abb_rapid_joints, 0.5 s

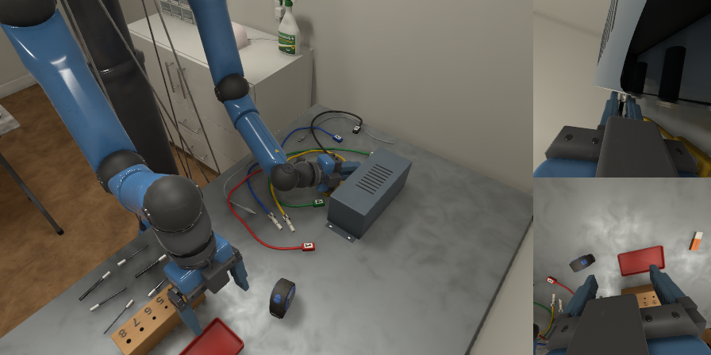R joints 11 31 94 0 -112 -6, 618 -316 988, 22 -4 -98, -7 -100 2, 94. L joints -23 15 64 -78 -79 17, 590 235 852, 50 83 -24, -1 -27 -96, 17. Torso joints 685. Base. Camera 868 -449 1553, -47 52 -71, 77 63 -5
T_ROB_R: MoveAbsJ [10.6,30.6,94.2,0.0,-112.1,-6.5], vmax, fine, tool0;
T_ROB_R: g_MoveTo 94.0;
T_ROB_L: MoveAbsJ [-22.7,14.7,63.6,-77.6,-79.3,16.9], vmax, fine, tool0;
T_ROB_L: g_MoveTo 17.1;
Set_torso [685.0];
Set_base [0.0,0.0,0.0];

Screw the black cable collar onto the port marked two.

T_ROB_R: MoveAbsJ [10.6,30.6,94.3,0.0,-112.1,-6.5], vmax, fine, tool0;
T_ROB_L: MoveAbsJ [-22.2,14.2,65.5,-75.6,-78.7,16.0], vmax, fine, tool0;
T_ROB_L: g_MoveTo 32.1;
Set_base [-0.1,-0.1,0.0];
